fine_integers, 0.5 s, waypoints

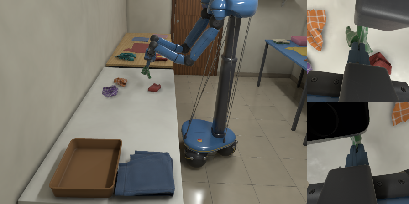R 605 -49 192, 24 3 -97, 97 -1 24, 3. L 606 31 196, 22 -41 -89, -97 0 -24, 2. Base. Camera 524 2242 950, 1 -89 -45, -100 -2 2
60491,-4930,19181,21141,20974,2916,283,60560,3130,19616,20171,-21339,6992,168,0,0,0

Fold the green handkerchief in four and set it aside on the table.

60515,-4882,19171,21200,20991,2863,237,60584,3213,19605,20166,-21338,6996,297,-1400,12368,-12
